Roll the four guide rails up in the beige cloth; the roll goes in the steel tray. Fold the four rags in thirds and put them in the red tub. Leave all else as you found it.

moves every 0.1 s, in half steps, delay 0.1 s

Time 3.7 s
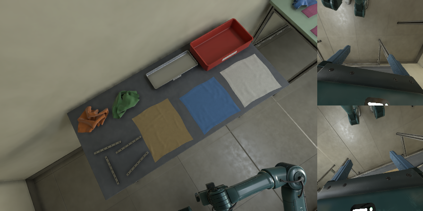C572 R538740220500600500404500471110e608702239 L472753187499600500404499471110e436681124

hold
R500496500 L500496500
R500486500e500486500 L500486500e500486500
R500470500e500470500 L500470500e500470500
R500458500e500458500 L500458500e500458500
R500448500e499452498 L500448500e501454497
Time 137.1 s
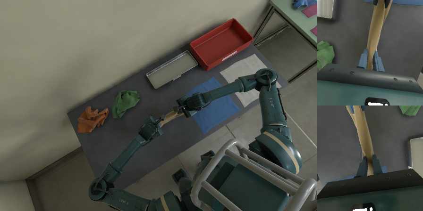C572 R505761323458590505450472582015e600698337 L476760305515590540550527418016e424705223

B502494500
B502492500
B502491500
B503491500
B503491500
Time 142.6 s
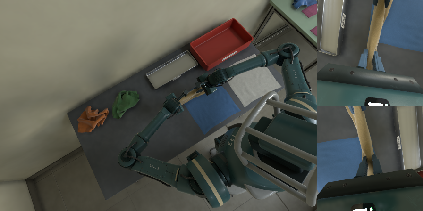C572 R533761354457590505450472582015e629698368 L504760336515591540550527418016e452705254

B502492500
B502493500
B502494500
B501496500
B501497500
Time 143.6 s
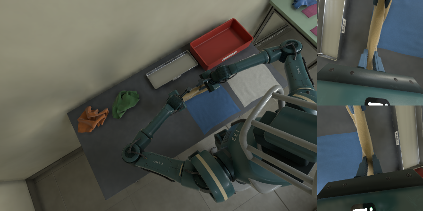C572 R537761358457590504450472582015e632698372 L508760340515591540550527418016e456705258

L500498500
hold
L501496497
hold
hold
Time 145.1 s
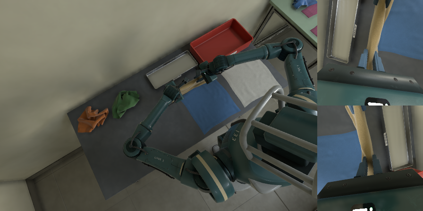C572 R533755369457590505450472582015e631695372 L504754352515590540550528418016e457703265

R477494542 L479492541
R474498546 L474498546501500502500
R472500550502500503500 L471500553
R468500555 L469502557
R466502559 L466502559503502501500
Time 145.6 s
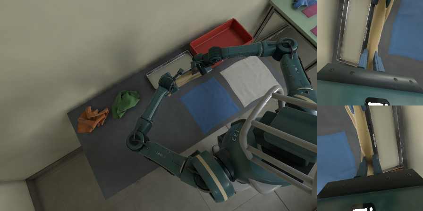C572 R527754381457590506450471582015e625696373 L497753364514590541550529418016e461703272

R463502563 L465504561
R463502563 L465504561
R463502563 L465504561501500502500
R464504560 L465504561
R466504556 L468506555501500502500
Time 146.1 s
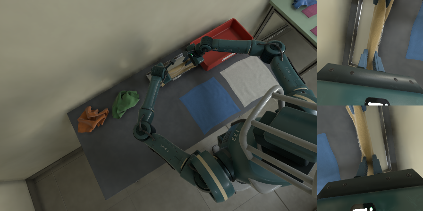C572 R517756398457590506450470581015e612698371 L488754380515590541550529418016e468703284

R470502551502500503500 L470504551
R472500543 L475502544
R478500537 L478500537
R484498524 L485500526501500502500
R491498515 L492500517
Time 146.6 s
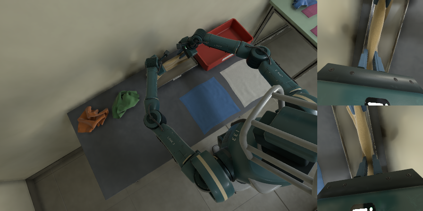C572 R510757411456589507450470581015e597699366 L480756393515590542550530419016e480702296

R495496508
hold
hold
R499496498
L500498500
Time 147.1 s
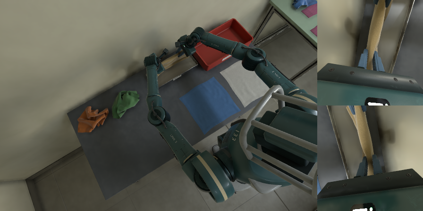C572 R508758413456589507450469581015e593699364 L479756395514590542550530419016e483702298

hold
hold
hold
hold
hold
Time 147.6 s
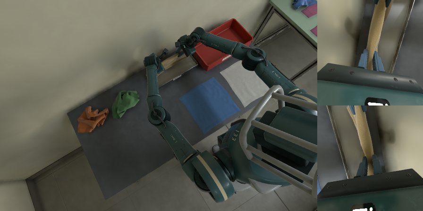C572 R508758413456589507450469581015e593699364 L479756395514590542550530419016e483702298

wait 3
R500504500503500501500 L500504500504500502500
R498510501505500504500 L501512502
R497518502505500504500 L501518502507500503500
R498520504506500506500 L502520503508502505500
R497522502508500505500 L499524503508502505500
R498522504508500505500 L499524503507502503500
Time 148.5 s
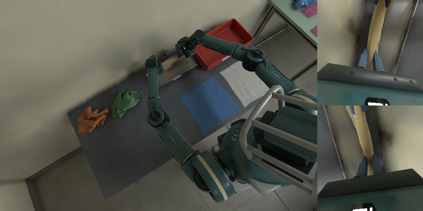C572 R508761414454588510451465580015e594702364 L478760396512588546549535420016e482704297

R498524504506500506500 L501524502507500503500
R499522503506502506500 L501522502505500504500
R500516500 L502518499
R499510498 L503512498503502501500
R501508494 L503510493
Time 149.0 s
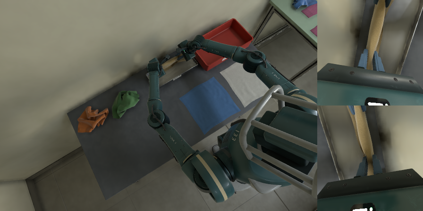C572 R508768414451586515453459578015e595705364 L478766397509586550548540422016e482708296

R504506491 L505508490
R507504489 L510506487
R509504488 L512504485
R508504486 L511506484
R508504486 L509506485
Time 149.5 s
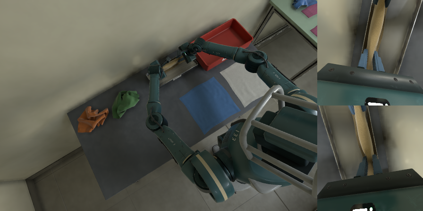C572 R509770412451586515452459578015e598707365 L479769394509586550548541422016e480710293

R508506486497500499500 L511506484496500498500
R509506485496500498500 L511508484495502496500
R509508485493500497500 L511508484495502496500
R509508485493502497500 L511508484493502497500
R509506485493502497500 L511508484493500497500
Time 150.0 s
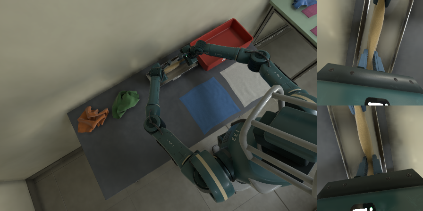C572 R511773408453587513451462579015e602707366 L482772391511587548549537421016e477711290

R508506486493500497500 L510508487492500495500
R506508487491500496500 L508508486492502495500
R506510487491500496500 L509510488491502494500
R506512487491500496500 L509510488491500494500
R507514489490502495500 L509512488491502496500
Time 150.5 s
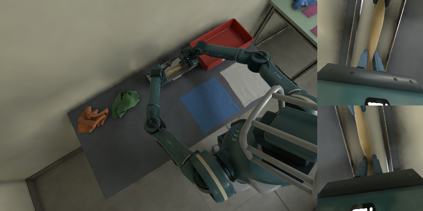C572 R513775405456590507450469581015e602708366 L484774387514590542550530419016e478711290

R505514490 L508512490492502498500
R505516492495500496500 L505512492493502497500
R504516495495500496500 L506512494
hold
hold
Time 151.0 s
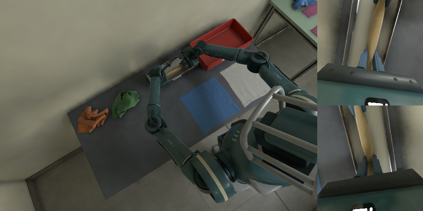C572 R514775403458591503450474582015e601708366 L485774386517591539551525418016e478711291

hold
hold
hold
hold
hold
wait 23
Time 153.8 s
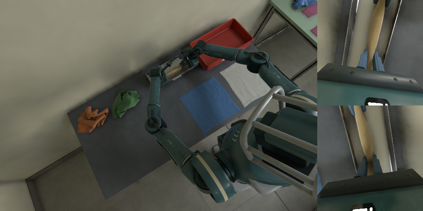C572 R514775403458591502449475582015e600708366 L485774385517591538551525418016e478711291

hold
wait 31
R502510499 L502508499
R500508500 L500506500
R499506503 L499502503
R498504504 L499502503
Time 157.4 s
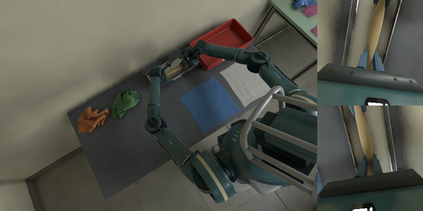C572 R514775403459591502449475583015e600708366 L485774385517591538551525418016e478711291

R496504505 L498502504497500499500
R495504508497502499500 L497502507
R495506510 L495504510497502499500
R495506510496500498500 L495504510497502499500
R495508510 L494504509497500499500
